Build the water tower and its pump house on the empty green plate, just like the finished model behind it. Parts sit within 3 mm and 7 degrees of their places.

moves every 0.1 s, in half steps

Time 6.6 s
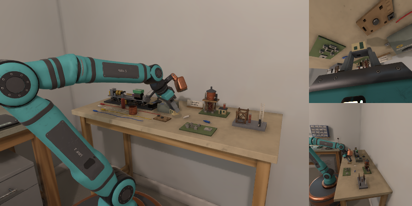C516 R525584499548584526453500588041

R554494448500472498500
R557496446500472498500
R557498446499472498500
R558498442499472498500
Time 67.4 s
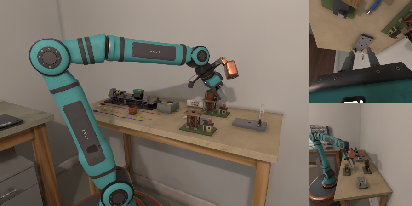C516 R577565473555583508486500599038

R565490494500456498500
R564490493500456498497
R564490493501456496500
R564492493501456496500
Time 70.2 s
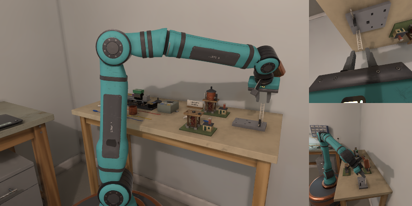C516 R620568472532581549416500554030

R510544519
R509536521505500497500
R510530519
R505516512
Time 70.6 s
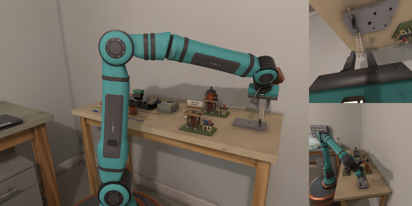C516 R622575475533579552416500554030

hold
hold
R498498501500500498470
hold
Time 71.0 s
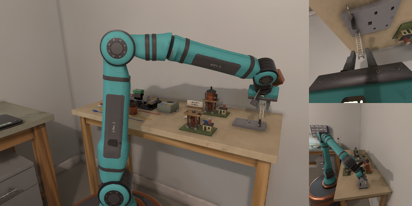C516 R622576476533578552416500554021

hold
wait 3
R496486499
R496470499500502500500
R493444496500508500500
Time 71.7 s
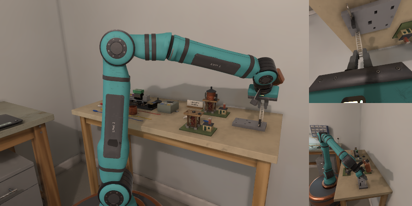C516 R622575476534578552416500554015

R486424497500516500500
R461420499500526500500
R436428501498536500500
R415444504498542500500
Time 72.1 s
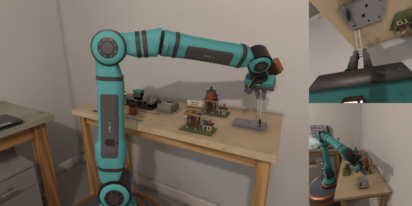C516 R617563476540579547424500565015

R408456504498546501500
R411468503500546502500
R415474502500546502500
R417480502500546502500
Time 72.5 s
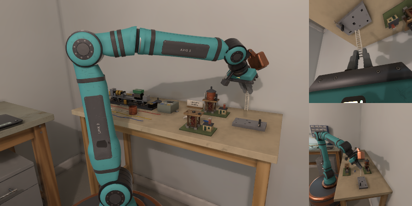C516 R603557476550579535444500583015

R417480502498546501500
R417482502498546501500
R418484500500546502500
R419486501500546502500
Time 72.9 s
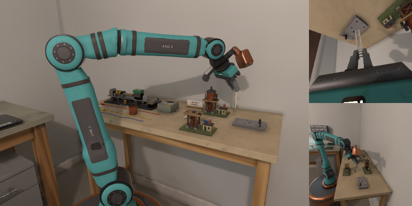C516 R589554477557580519468500595015

R419488501500546502500
R418488500500546502500
R418488500500548502500
R416490500501548502500
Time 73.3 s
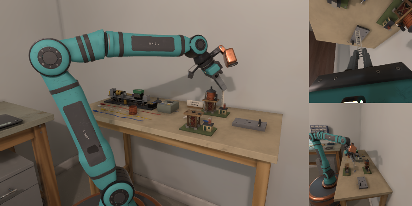C516 R575553477559580503495500600015

R413492501501548502500
R409492500501546502500
R407494500500546502500
R401496500500546502500
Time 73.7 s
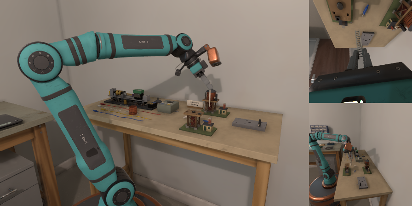C516 R560551477558581487522500598015

R396500503500546502500
R394506505501544502500
R398512504501540504500
R421524503501530504500
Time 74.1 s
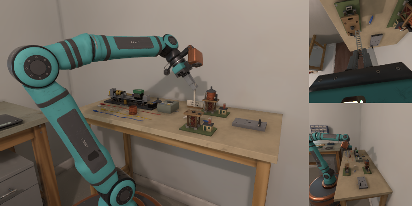C516 R543552478552581473546499589015

R450530502501518504500
R475526500
hold
hold
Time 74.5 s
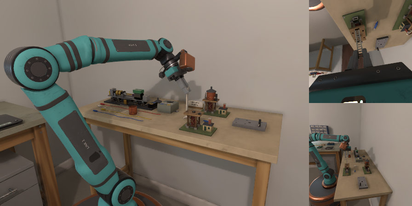C516 R537556478549582469553500585015

hold
hold
hold
hold
R500500500
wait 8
R500500498
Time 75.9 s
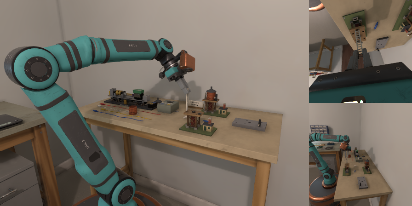C516 R537557478549582469553500585015

R500502498
R500506498
R500510500
R500512500
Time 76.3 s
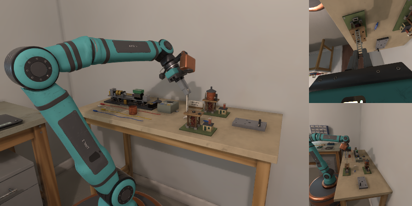C516 R537558478549582469553500585015

R500512500
R498512500
R498512500
R498512500
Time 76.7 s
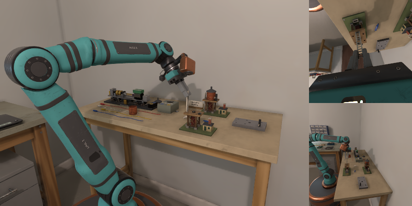C516 R537560478549582469553500585015

R500512500
R500512500
R499512498
R499512498
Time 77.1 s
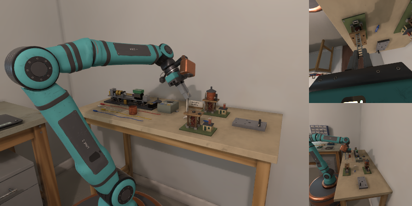C516 R537563478549582469553500585015

R499512498
R498512500
R498512500
R498512500
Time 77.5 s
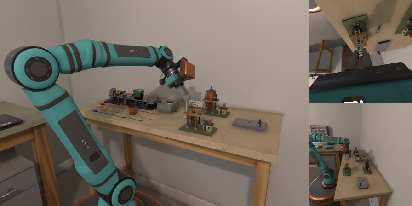C516 R537565478549582469553500585015

R500512500
R500512500
R500512500
R498512500
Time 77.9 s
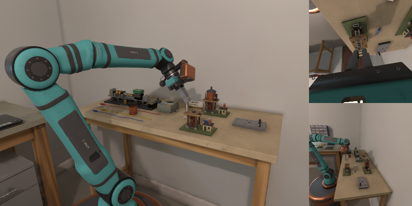C516 R537567478549582469553500585015

R499512498
R499512498
R499512498
R498512500
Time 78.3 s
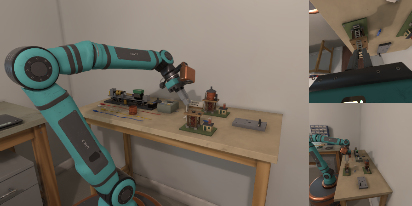C516 R537570478549582469553500585015

R500512500
R500512500
R500512500
R498512500
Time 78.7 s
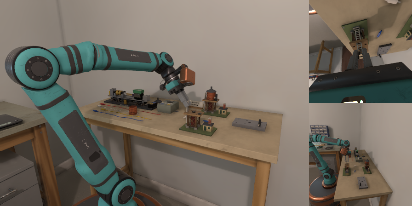C516 R537572478549582469553500585015

R498514500
R498514500
R498512500
R498512500
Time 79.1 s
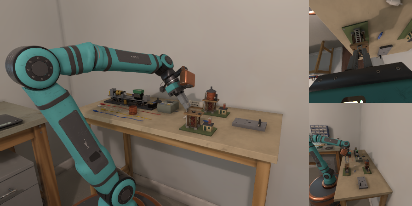C516 R537574478549582469553500585015

R500510500
hold
hold
hold
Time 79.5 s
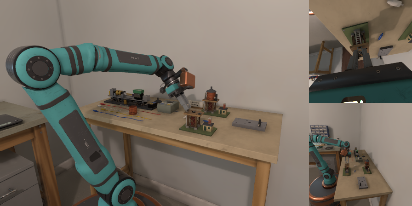C516 R537576478548582469553501585015

R498500500500500498510
R498500500500500498507
hold
hold
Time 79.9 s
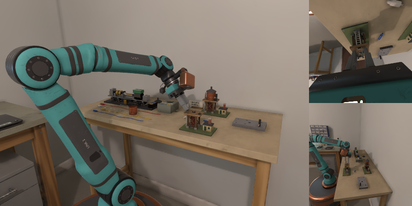C516 R537576478549581469553500585022

R498496500
R488476507
R476452513500498500500
R486424513500488500500
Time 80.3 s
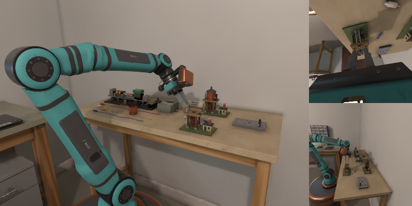C516 R535571480549581469553500585022

R507410504500476500500
R544418490500464500500
R571438479500458500500
R587462474500456498500
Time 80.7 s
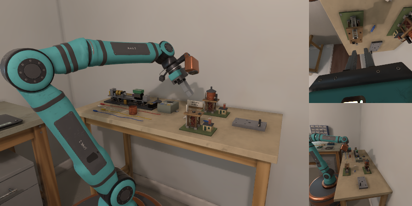C516 R542559478554582480535500594022

R592480471500454498500
R589494473501454496500
R587504474500454498500
R582508475499454496500
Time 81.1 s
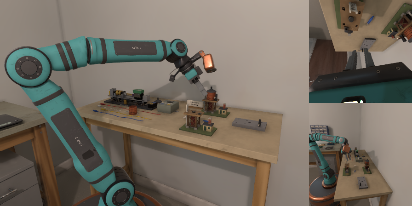C516 R557558474557582495508500600022

R580512475499454498500
R579514474501454496500
R578516476501454496500
R576518478501454496500
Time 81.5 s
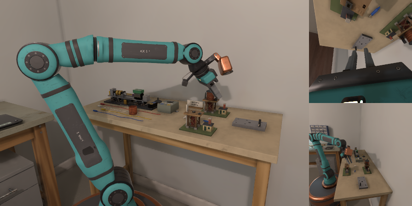C516 R571561470557581511481500598022

R574520477500454498500
R572522477500454498500
R572524477500454498500
R572524477500452498500
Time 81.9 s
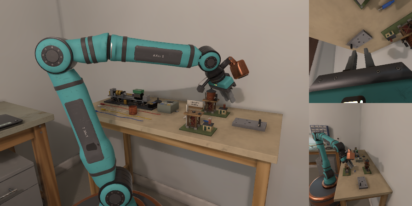C516 R583565467553581527455500589022

R574526477500452498500
R576530476500454498500
R578534476500454498500
R582538475500454498500
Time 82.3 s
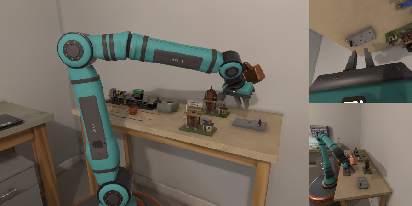C516 R596570463544580540433500574022

R584542478500454498500
R581544481500460498500
R569542488500468498500
R549536496500478500500
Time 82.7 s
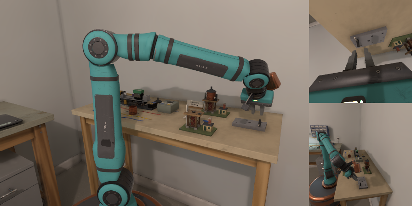C516 R610578460534580549418500557022

R526526502500488500500
R509512506
hold
R498498501
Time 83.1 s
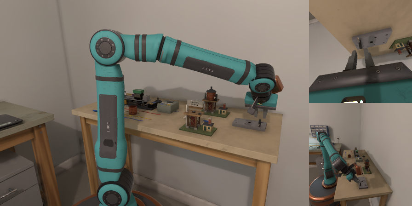C516 R612581460532580551416500554022

hold
R498498500
hold
hold
hold
R496496501
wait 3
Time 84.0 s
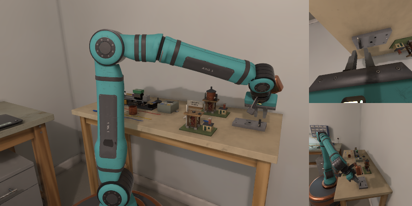C516 R612581460532580550416500554022

R502512507
R507526514
R511540521
R513542524
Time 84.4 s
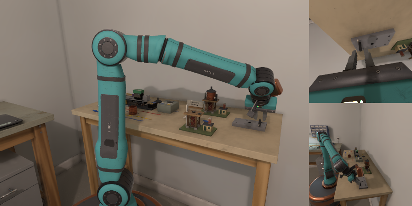C516 R614585463532580551416500554022

R513538524
R509530521
R505518514
hold
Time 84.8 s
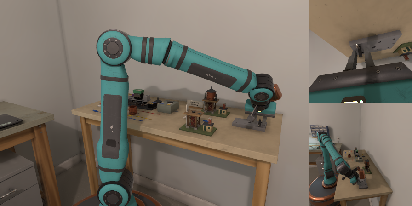C516 R616591466532580550416500554022

hold
R498496500500500500478
hold
hold
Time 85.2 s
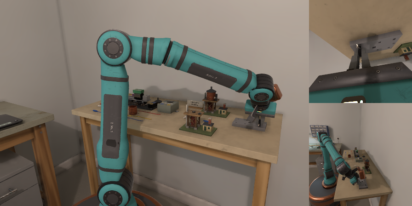C516 R616591466532580550416500554008

hold
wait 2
R498486500
R496472499
R494448499
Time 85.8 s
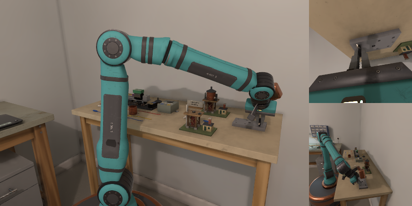C516 R616588466532580550416500554008

R484432498
R454426501
R419432503
R390442504498500501500
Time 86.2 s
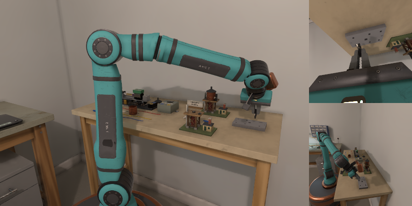C516 R608577466532580550416500554008

R373450504
R365458504
R363462505498500501500
R361466505
